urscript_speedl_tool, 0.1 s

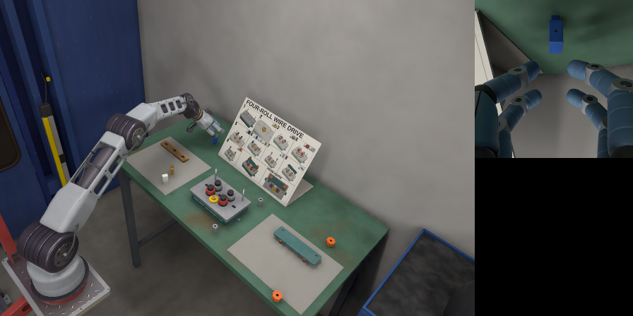R -1 1077 1446, 60 74 31, -46 0 89, 29, tips 18 -22 147, 18 22 146, -18 22 147, -18 -23 147. Base. Camera 1156, 6 65 76, 100 -9 0

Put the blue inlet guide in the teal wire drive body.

speedl(in_tool([0.004, 0.001, 0.009, 0.00, 0.00, 0.00]), a=5)
rq_move(197)
set_thumb([0.000, 0.000, 0.000])
set_index([0.000, 0.000, 0.000])
set_middle([0.000, 0.000, 0.000])
set_ring([0.000, 0.000, 0.000])
set_base([0.000, 0.000, 0.00])
